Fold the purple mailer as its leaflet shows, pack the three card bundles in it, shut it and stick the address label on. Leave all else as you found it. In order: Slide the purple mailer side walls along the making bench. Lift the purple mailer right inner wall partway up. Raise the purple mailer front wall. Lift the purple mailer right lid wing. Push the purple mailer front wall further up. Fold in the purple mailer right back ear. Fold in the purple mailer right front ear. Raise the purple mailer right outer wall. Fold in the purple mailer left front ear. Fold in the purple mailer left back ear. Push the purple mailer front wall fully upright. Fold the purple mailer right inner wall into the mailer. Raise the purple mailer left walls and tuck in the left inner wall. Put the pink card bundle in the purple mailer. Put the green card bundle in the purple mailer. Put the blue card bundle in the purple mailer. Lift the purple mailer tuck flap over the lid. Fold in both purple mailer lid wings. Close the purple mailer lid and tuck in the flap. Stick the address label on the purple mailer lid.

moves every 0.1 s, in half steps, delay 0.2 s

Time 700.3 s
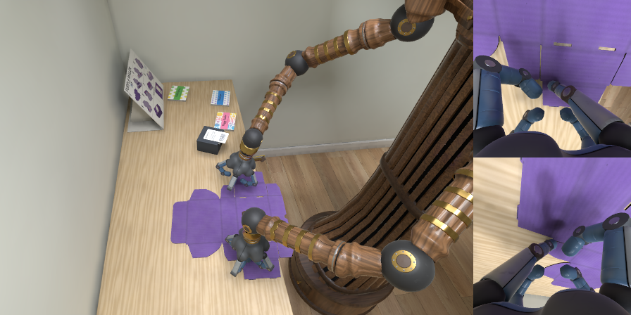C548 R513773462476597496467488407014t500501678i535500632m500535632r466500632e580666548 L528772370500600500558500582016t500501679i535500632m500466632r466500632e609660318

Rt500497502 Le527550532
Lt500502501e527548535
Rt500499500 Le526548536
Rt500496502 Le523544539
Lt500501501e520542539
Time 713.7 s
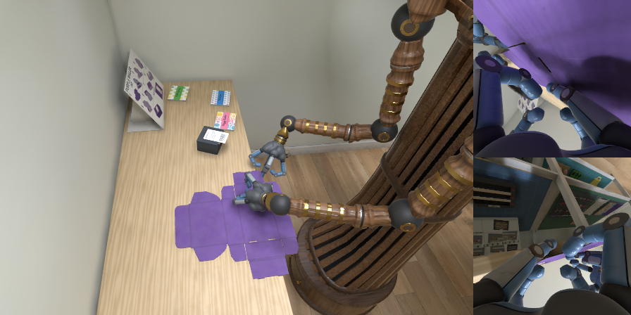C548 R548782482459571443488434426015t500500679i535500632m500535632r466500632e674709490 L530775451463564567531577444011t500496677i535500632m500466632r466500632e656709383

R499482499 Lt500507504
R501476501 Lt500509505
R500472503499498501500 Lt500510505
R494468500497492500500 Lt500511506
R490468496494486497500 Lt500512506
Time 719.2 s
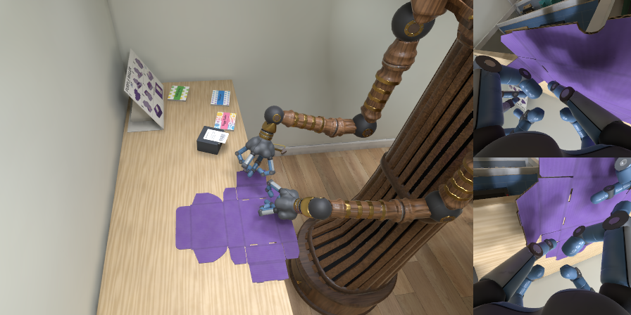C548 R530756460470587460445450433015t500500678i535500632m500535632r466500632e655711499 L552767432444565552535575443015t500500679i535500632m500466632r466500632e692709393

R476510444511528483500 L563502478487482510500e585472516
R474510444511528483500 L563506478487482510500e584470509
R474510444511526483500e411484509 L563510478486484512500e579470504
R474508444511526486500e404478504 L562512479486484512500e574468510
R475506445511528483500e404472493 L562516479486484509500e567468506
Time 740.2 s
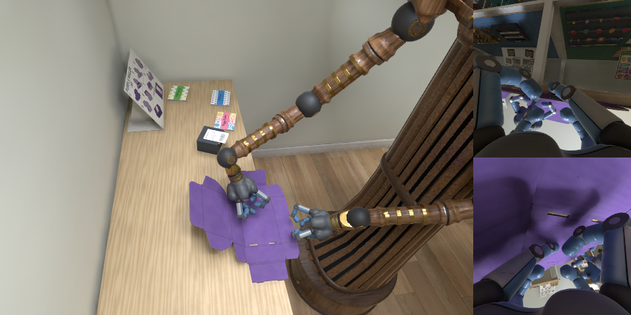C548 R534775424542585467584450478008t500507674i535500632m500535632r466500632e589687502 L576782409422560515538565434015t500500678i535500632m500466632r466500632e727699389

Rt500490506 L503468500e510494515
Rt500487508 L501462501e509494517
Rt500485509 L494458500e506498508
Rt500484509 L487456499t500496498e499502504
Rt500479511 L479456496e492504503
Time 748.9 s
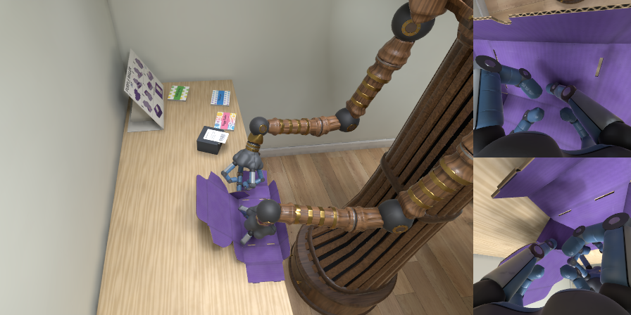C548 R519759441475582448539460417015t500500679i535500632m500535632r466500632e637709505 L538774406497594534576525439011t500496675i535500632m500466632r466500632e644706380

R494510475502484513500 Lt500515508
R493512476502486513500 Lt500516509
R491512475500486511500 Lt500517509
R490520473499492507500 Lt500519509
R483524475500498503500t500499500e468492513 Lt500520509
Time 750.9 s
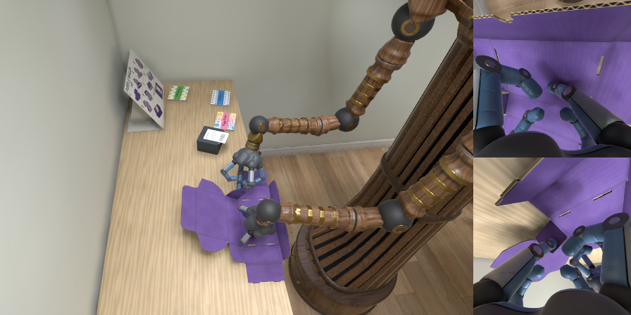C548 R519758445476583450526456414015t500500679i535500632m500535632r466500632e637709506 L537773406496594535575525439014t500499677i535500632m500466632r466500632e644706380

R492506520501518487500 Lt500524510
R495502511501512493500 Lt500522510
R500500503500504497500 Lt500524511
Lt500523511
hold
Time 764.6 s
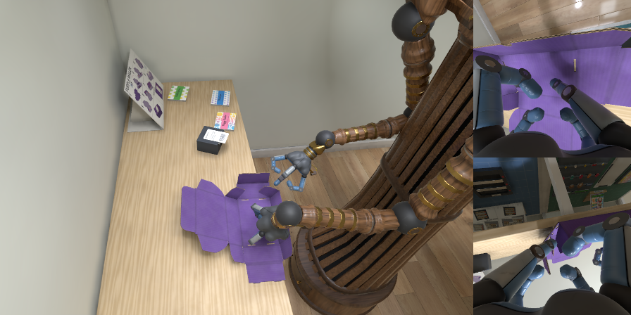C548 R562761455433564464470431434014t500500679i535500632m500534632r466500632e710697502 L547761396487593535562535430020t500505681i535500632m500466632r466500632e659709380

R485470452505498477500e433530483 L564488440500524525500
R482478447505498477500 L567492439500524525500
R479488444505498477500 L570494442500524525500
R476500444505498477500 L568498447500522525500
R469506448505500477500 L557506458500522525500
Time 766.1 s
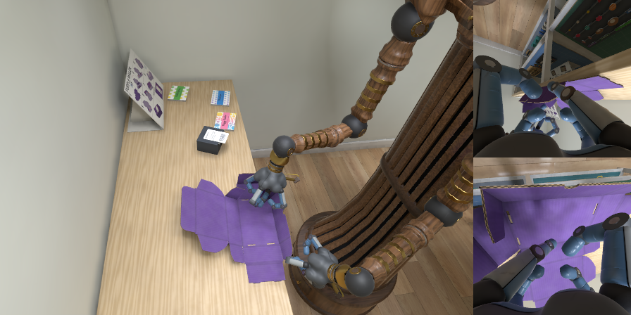C548 R541757423478594473440465428014t500500679i535500632m500534632r466500632e644710497 L576770370458572555482553417015t500500679i535500632m500466632r466500632e692709389

hold
R499502501 L499502501
hold
hold
hold
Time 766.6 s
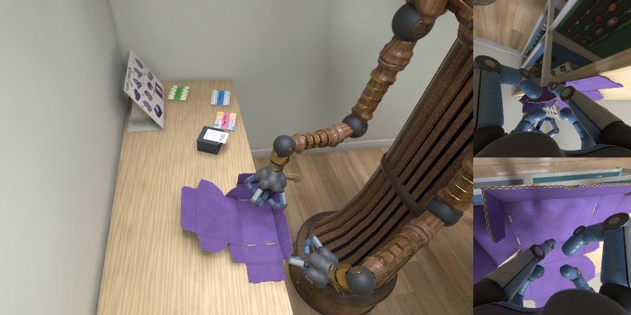C548 R541758423478594473440465428014t500500679i535500632m500534632r466500632e644710497 L576770370457572555483553417015t500500679i535500632m500466632r466500632e692709389

Rt500502499i498500505m500499504r501500504
Rt500509495i495501523m500494523r505501523
Rt500515491i492503544m499497544r503502544
Rt500525483i503504548m499503548r497503548
Rt500519487i503504531m499502531r500503531
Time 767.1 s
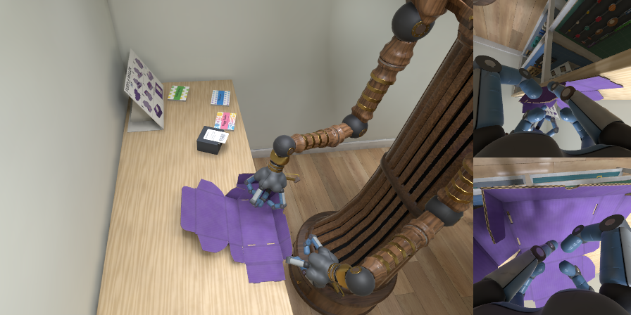C548 R541758423478594473440465428003t500509674i531501659m500531659r468501658e644710497 L576770370457572555483553417015t500500679i535500632m500466632r466500632e692709389

Ri499502511m500497512
Rt500506495
Rr504500500
Rt500503497
R501514501m500496499 L500498506
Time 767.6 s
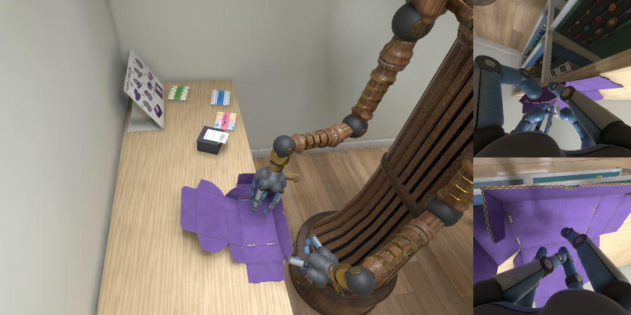C548 R541757423478594473441465428000t500527661i533505689m499536691r467504689e644710497 L576770370457572555483553417015t500500679i535500632m500466632r466500632e692709389

R503542503499500501500t500502499 L497496511
R504556501t500503497 L495494517
R504552501t500503497m500496499 L496492518500502500500
R503540503t500501499 L496494518
R503526503t500502498 L495494517
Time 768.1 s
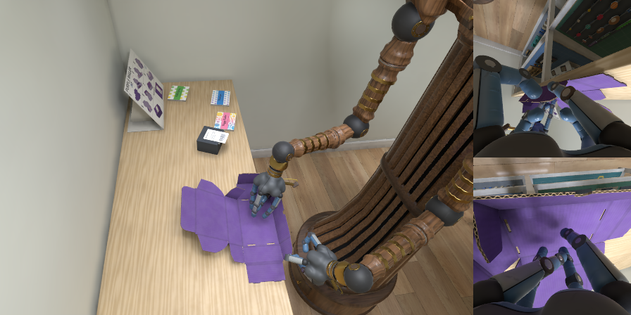C548 R541768423478593472441464428000t500528661i532505689m499536690r468504689e646710497 L575769373458572555482553417015t500500679i535500632m500466632r466500632e692709389

R501514501m500497499 L493492513
R503516500 L490492507
R503518500t500502498i500499501r498498501 L480488500500498497500
Rm500499500r498497501 L467480496498498493500
Rt500501499i499498500r497496501 L463478495497496489500
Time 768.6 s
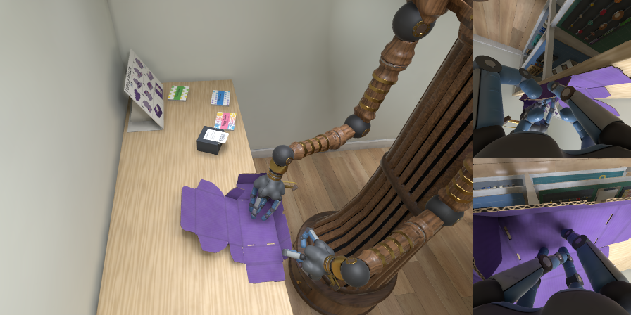C548 R542771424476593472441463428000t500528661i532507689m499535690r469506689e647710497 L572767376458572555483553417015t500500679i535500632m500466632r466500632e691709389

Ri500497500r496495501 L468480502496494485500
Ri501497500r496495501 L472482506494494480500
R501518499t500501499r496494501 L475482506494494480500
Rr495494501 L471482516494492477500
Rm500497499 L462480527494490475500
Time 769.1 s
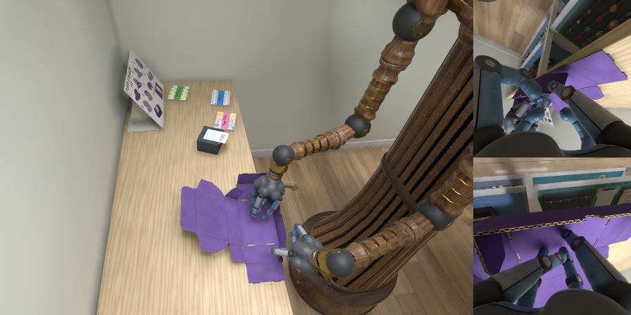C548 R541770424476593472441463428000t500527661i531506689m499536690r470506689e647710497 L564763376467580550495551414016t500501679i535500632m500466632r466500632e681710384

Ri501497501r495494501 L464480537500492477500
Rm500497500 L470484546510496484500t500498499
Rm500498500r495493501 L481490548515500490500
Ri498497499 L491498552520502491500
Ri496497499m500496499r494493501 L501504554518500493500t500497498
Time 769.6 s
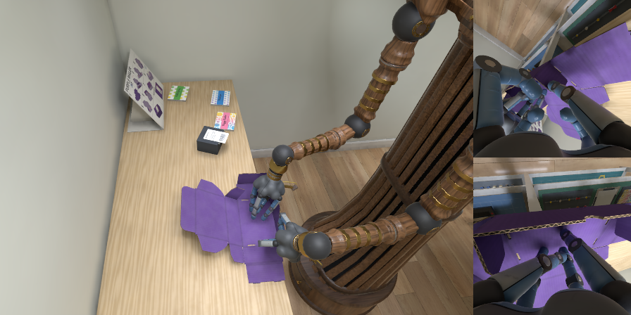C548 R541770424476593472441463428000t500527661i531506690m499536690r470505689e647710497 L556759385479584550509553416016t500501679i535500632m500466632r466500632e670710381

Ri498497499m500496499r494493501 L512510551511500494500
Ri504497501r494493501 L522516546506500497500
Rr496493501 L525518538504500499500
Ri504498500r497493501 L524516526t500501501
Ri505497501 L517510514
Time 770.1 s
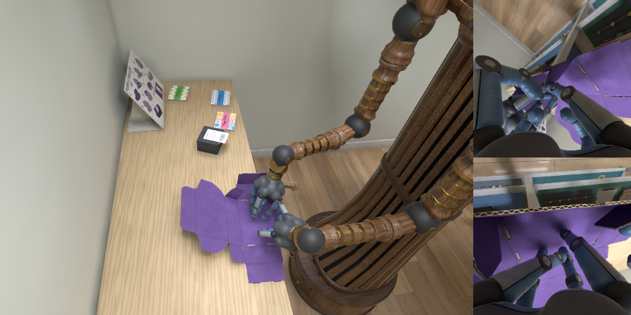C548 R541770423476593471441463428000t500527661i530505689m499535690r468504689e647710497 L559761398484579559512561422013t500498677i535500632m500466632r466500632e670710382

Rt500501499 L503500500
Ri504497501r496492501 L483486483t500501501
Rm500498499r495492501 L471478467497500503500t500502501
Rt500501499 L472480451493500504500
Rr496492501 L483484442489500506500
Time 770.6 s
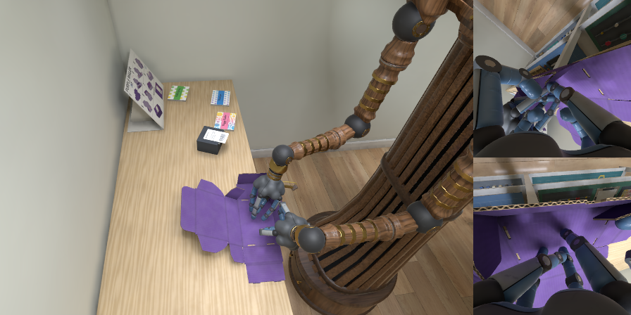C548 R541770423476593471441463428000t500527661i532505689m499535690r469504689e647710497 L559761398483579559512561422014t500499679i535500632m500466632r466500632e672710382

Ri504498501m500501500r494492502 L498490439483500509500
Rt500504497 L510498443479500510500
Rm500501501r495492502 L522506452480500509500t500499500
Rt500502498m500496500r493491502 L503512453487496504500
Rt500500499m500493499 L461514448499488501500
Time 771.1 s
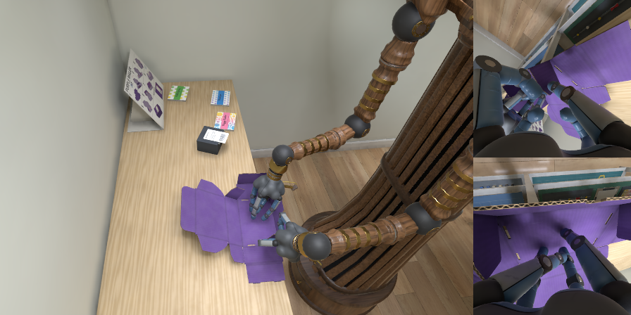C548 R541770423476593471441463428000t500528660i532505689m499536690r470504689e647710497 L557759382477585548508551414016t500501679i535500632m500466632r466500632e670710381

Rt500501499m500495499 L428514447506482500500
Ri505498501m500495499r492491501 L417512453510482498500t500501500
Rt500501499m500496499 L414512459508484500500
Rt500503498i506498501r491491501 L413514463506488500500t500500499
L413520469504490501500
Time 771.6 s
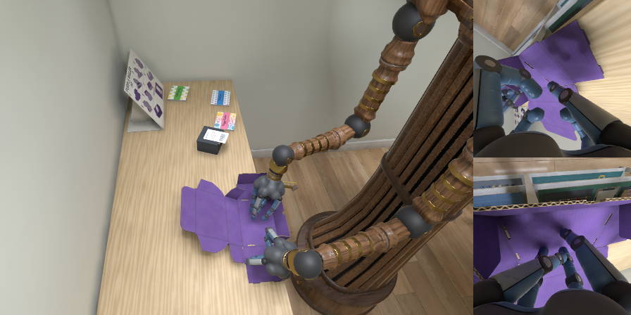C548 R541770423477593471442463428000t500528661i531505689m499536690r470504690e647710497 L539764368471583547519554418015t500500679i535500632m500466632r466500632e656708375

Rt500502498i505498501m500497499r490491501 L415524473506490503500
Rt500499500i503498501m500497499r489491501 L435520481
Rt500501498m500498499 L470508493t500500501
Rt500501499r488491501 L496500501499498501500
Rt500500499i504499501r488491501 L503498503
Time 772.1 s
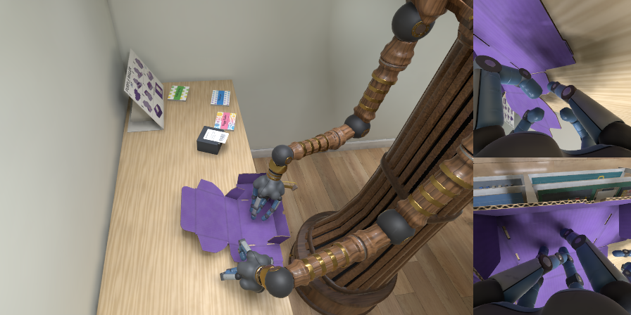C548 R541770423477593471442463428000t500527661i531505689m499535690r471504689e647710497 L521769362468581550523558422015t500500678i535500632m500466632r466500632e639703369

Rt500501499r487491501
Rr487491500 L480506506500498500500
Rt500502499m500498500r486491500 L449520515504494501500t500501500
Rr484491500 L444522529506494503500
Ri503499501r488491499 L467512543
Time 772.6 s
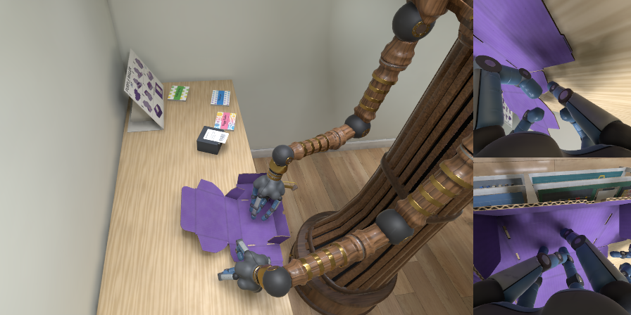C548 R541770423476593472442463428000t500528660i531505689m499535690r468504689e647710497 L515771363466580550525559423015t500500679i535500632m500466632r466500632e635701368

Rm500498500r487491501 L492502540500498500500
R501518504r489492502 L507498524t500499500
Ri505499502 L514488508499500501500
Ri506499502r491492503 L521472501497502500500t500499499
Ri507499502m500496499r492493503 L528462505492508500500t500497498
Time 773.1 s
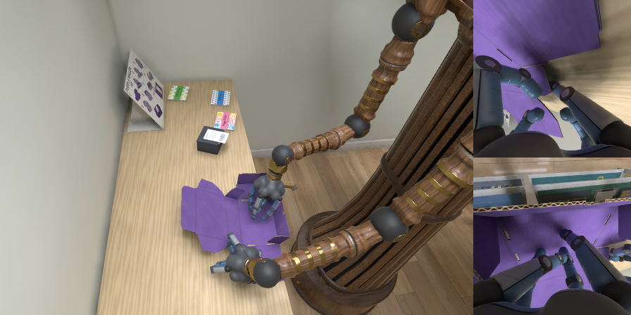C548 R541771423477593471442463428000t500528660i530505689m499537690r464503687e647710497 L512772370465579550526560424016t500501680i535500632m500466632r466500632e634701369

Ri505499501r492493503 L533456515484516502500
Ri504499501r492493503 L532460528482522505500t500500499
Rr492493503 L525464535482526507500t500501500
Ri504498501m500498500r492493503 L516474538486528509500
Ri502498500r492493503 L508484532492524511500
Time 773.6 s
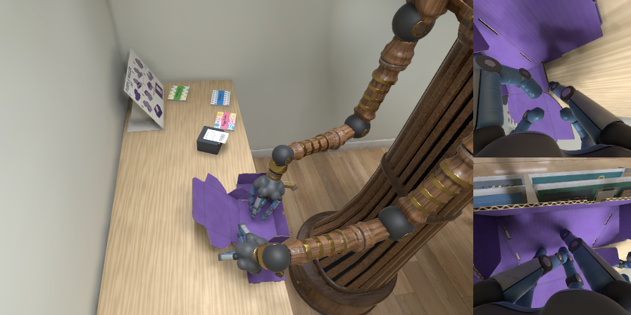C548 R541770423477593471442463428000t500528660i530506690m499536690r467503688e647710497 L521761375469584543511549413016t500501679i535500632m500466632r466500632e643705373

Ri501498500m500497500r493493503 L503492528496522513500t500498499
Ri503498500m500495499r495494502 L503494528497522514500
Ri510498502r493494502 L502496527497522514500t500498499
Ri508498501m500496499r491494502 L499500527497520514500t500497499
Rm500496499 L496502527497520514500
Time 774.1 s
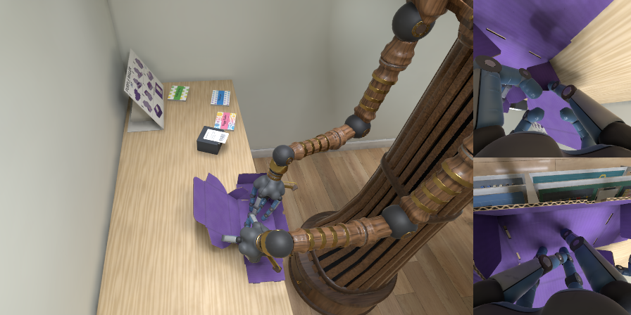C548 R541770424476593472441463428000t500528661i532506690m499537691r468503689e647710497 L522758382468583545488544411016t500501679i535500632m500466632r466500632e645706375

Ri509498501 L495504528495520514500
Ri507498501 L495506528495518514500
Ri505498501m500497499r489494503 L495512526496516513500
L490514521497516511500
Rt500501499m500498499 L489514523497516511500
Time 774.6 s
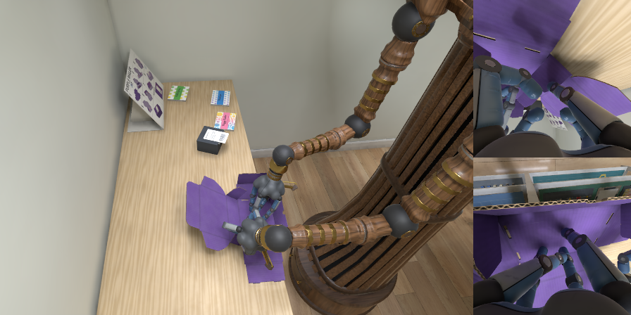C548 R541770424476593472441463428000t500528660i534506689m499536690r469503689e647710497 L521759389466581548466537414014t500499678i535500632m500466632r466500632e647706376

Rm500499500r488494502 L486518523499510510500
Ri504498501r488495502 L483526523499504504500
L483524520t500501500
Ri504497501r488495503 L487518513
L500500500
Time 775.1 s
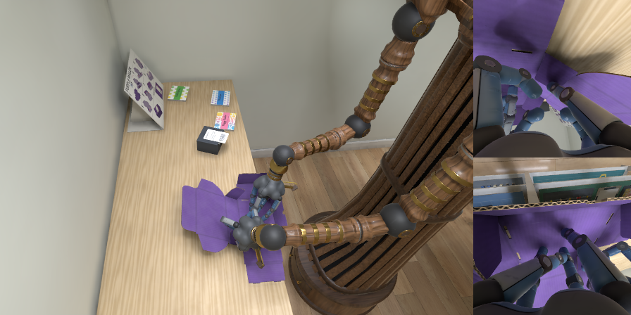C548 R541770424476593472441463428000t500528660i533506689m499537690r469503689e647710497 L517765396465579550455533417013t500498678i535500632m500466632r466500632e645706376

Rr487495503 L515478487t500502501
Ri503497501 L522470477501496499500
Rm500497499r486495503 L518474473504490493500
Ri503497502r491495502 L514482474504484487500
Ri503497502 L511484474503484486500
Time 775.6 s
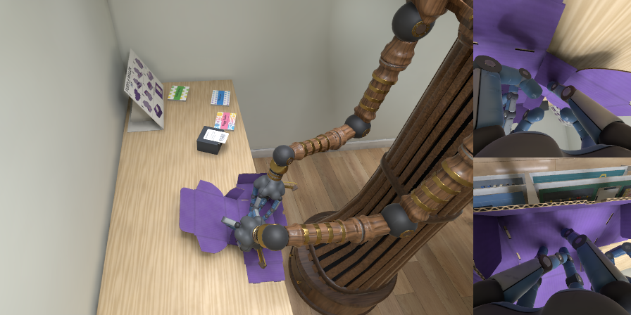C548 R541770424476593472441463428000t500528660i532506689m499537690r469503690e647710497 L519762393464579550457534416015t500500678i535500632m500466632r466500632e646706376

Ri505497502r487495502 L511486474504482484500
Ri502497501r487495502 L508490472504480484500
Rt500501499i500496500r484495503 L507496470504478484500
Ri499496500m500498500r485495503 L507498470505476483500
Ri502496500 L502500472505478483500
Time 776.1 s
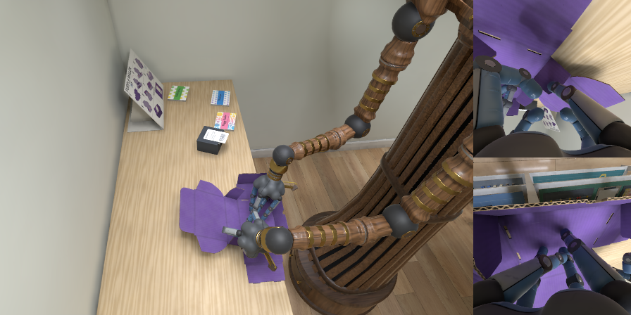C548 R541770424476593472441463428000t500528660i531506690m499536690r469503689e647710497 L521759385467582546479541411015t500500679i535500632m500466632r466500632e646706375

Ri507496501r484495502 L498504476504480484500
L495506476503478486500
L494506477503478486500
Ri510498501r484496502 L497506483501484490500
Ri511498501r483496502
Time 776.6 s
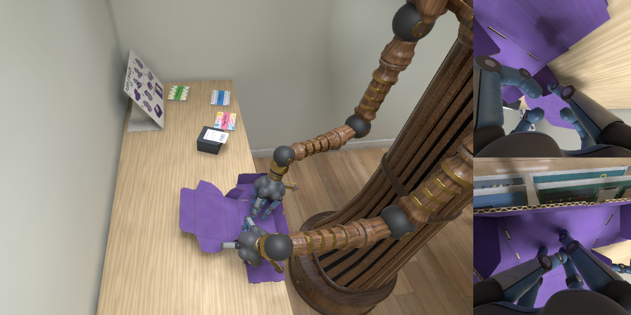C548 R541770423476593472441463428000t500528660i529505689m499537690r469503690e647710497 L521760377469585543505547412015t500500679i535500632m500466632r466500632e644705374

Ri511498501 L500500500
Ri511498501 L500498503500500500500
Ri512498500r482495502
L498492493501500499500
Ri512498500r482496501 L494478480504498496500
Ri512498501r482495501 L491472478510494490500
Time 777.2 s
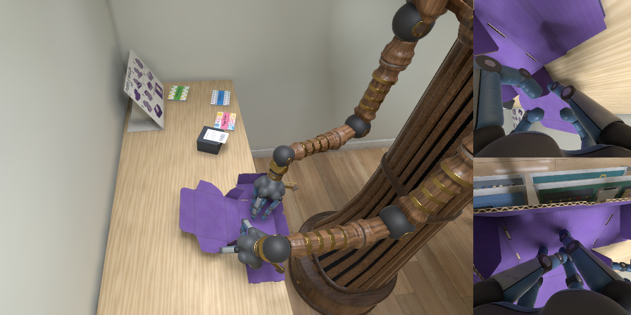C548 R541770423476593472441463428000t500528660i529505690m499537690r468503690e647710497 L521760376470586542511547412015t500500679i535500632m500466632r466500632e642705373

Ri508498501r481495501 L496480487517490483500
Ri507498502 L500490497524486478500
Ri504498502r480495501 L500492503525484477500
Ri503498502r480495501 L499490501522486477500
Ri504498502r485495501 L501490501522486477500
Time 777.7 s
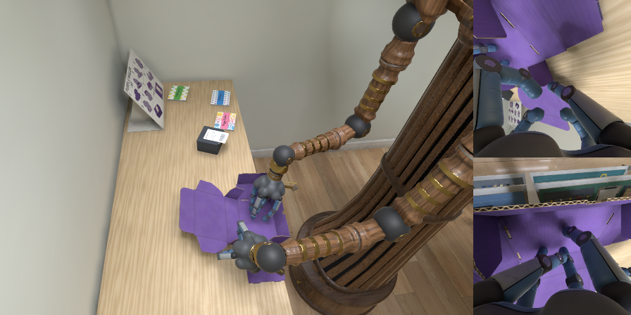C548 R541770424475593472441463428000t500528660i537505688m499537690r467504689e647710497 L520755372477583551524555420015t500500679i535500632m500466632r466500632e635702370

Ri504498502r487495502 L500490503525486477500
Ri511498503 L499492501525486477500
Ri509498502r490495503 L499492501522486477500
Ri507498502r491496503 L501492501522486477500
Ri506498502r491496503 L503492503522486477500
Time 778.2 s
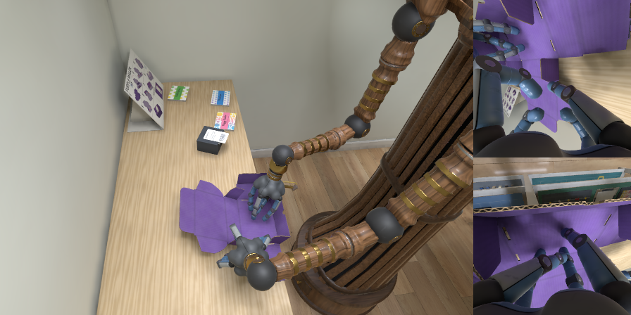C548 R542770423477593471441463428000t500528660i533505689m499537690r462503688e647710497 L520753373486574566547564439015t500500679i535500632m500466632r466500632e626697366

Rr491495503 L501490501524486478500
Ri503498501r491495503 L500492503524486478500
Rr492495503 L500492503522486477500
L501492501524486476500
Ri502498500r492495502 L501492501524486478500
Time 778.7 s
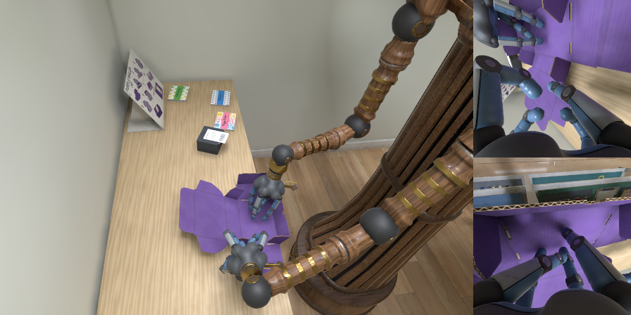C548 R541770424477593471441463428000t500528660i534505690m499537690r465503689e647710497 L520750374491560580568562461015t500500679i535500632m500466632r466500632e620693363

Rr489495502 L500492503524486478500
Ri501498500r492495502 L500492503522486477500
L501492501522486477500
Ri500498500r493496502 L503494503524484478500
Ri499498500 L503492503524484478500
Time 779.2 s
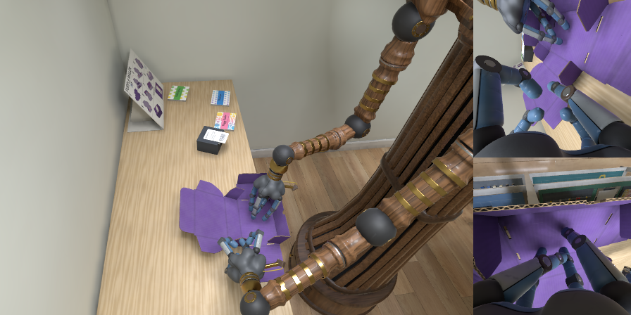C548 R541770424476593472441463428000t500528660i534505690m499537690r466503690e647710497 L520747374491543590585550485015t500500679i535500632m500466632r466500632e615689359

Rr493496501 L503492503522486477500
Ri498498500r491495502 L501492504522486477500
Rr492495501 L501492504524486478500
Ri498498500r494495501 L503494503520490483500
Ri497498500 L503498503508494491500
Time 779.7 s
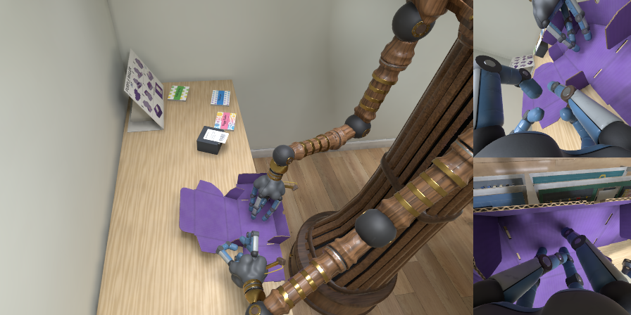C548 R541770424476593472441463428000t500528660i534505690m499537690r466504690e647710497 L521745375484523596595528509015t500500679i535500632m500466632r466500632e614688358

Rr495496501 L501500501501498499500
Ri497498499
Rr496495501
Ri494498498 L500498503t500505503i501500505m500499505r499500505
Ri499498499 Lt500531511i511500525m500489525r489500525
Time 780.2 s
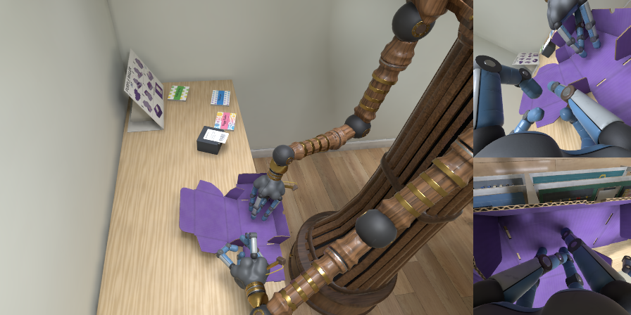C548 R541770424476593472441463428000t500528660i533505690m499537690r466504690e647710497 L521744375482517597596522514015t500500679i535500632m500466632r466500632e614688357

Ri497498499r497496501 Lt500570511i540500544m500460544r460500544
L501500501t500585501i559500539m500441539r441500539
Ri497498499 Lt500576489i556500520m500443520r443500520
Rr494496501 Lt500543488r467500504
Rr496496501 Li514501499r486500499
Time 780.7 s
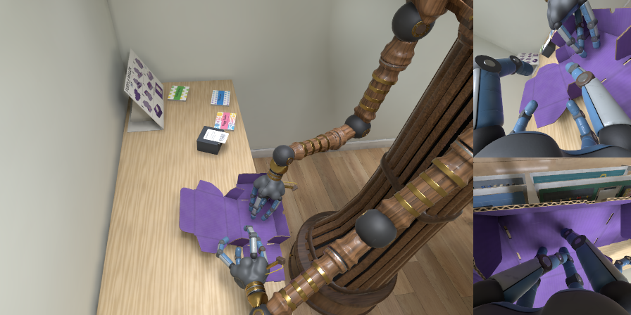C548 R541770424476593472441463428000t500528660i532505689m499537690r467504690e647710497 L521744375482518597596522514118t500566691i571500676m500429676r429500676e614688358

Ri496498499 Lt500506497i509501498m500491498r491500498
Ri495498499r493496501 Lm500494499
Rr499496500
Rr503495499 Li502500500
Ri498497500r495495500 Lt500499500
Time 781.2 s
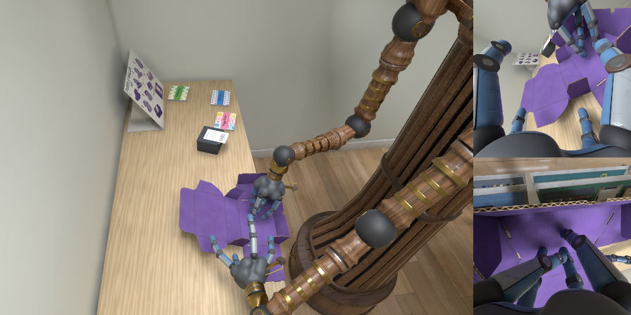C548 R541770424475593473441463428000t500528660i530505689m499537690r468504690e647710497 L521744375482518597596522514195t500610679i608500679m500392679r392500679e614688358

L499494504t500490501i494500500m500506500r506500500
Ri499497500r493495500 L496488504499500499500t500486501i488500500m500512500r512500500
Ri501497501r492495500 L493484504t500488500i489500500m500512500r512500500
L490484504499498499500t500493500i489500500m500511500r512500500
L489482506t500496500i489500500m500511500r511500500
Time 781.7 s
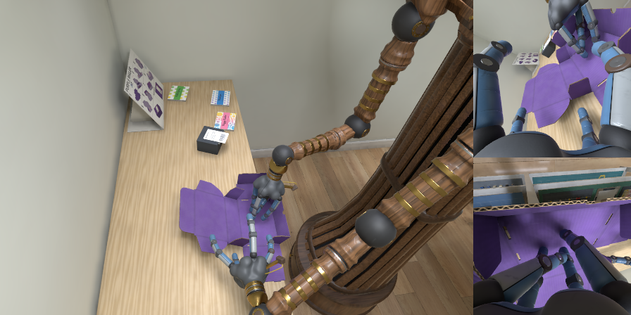C548 R541771423476593472441463428000t500528660i530506689m499537690r469504690e647710497 L520743376482518597597522514185t500602679i603500679m500397679r397500679e614688358

Ri502497501r494495500 L492482506t500496500i496500500m500504500r505500500
Ri499497500r497495499 L490486507499500501500t500494500i496500500m500504500r504500500
Ri503497500r496495500 L487492510t500499500i495500500m500505500r505500500
L486494514t500490501i476500500m500524500r524500500
Ri505497501 L488496516503500500500t500499500i498500500m500501500r501500500
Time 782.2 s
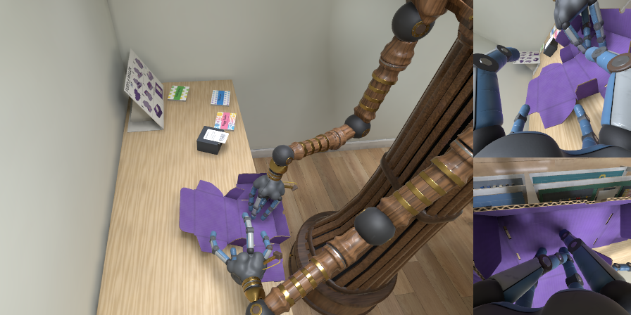C548 R541770424476593472441463428000t500528660i529505689m499537690r465504688e647710497 L517739377481519596597522515162t500591679i591500679m500410679r411500679e614689360

Rr498496501 L488496516t500494500i495500500m500505500r504500501
Ri505497501r499495502 L486496514501502501500t500502499i511500499m500489499r488500500
Ri506497501 L489496511
Rr499495502 Lr494500499
Ri505497501r500495501
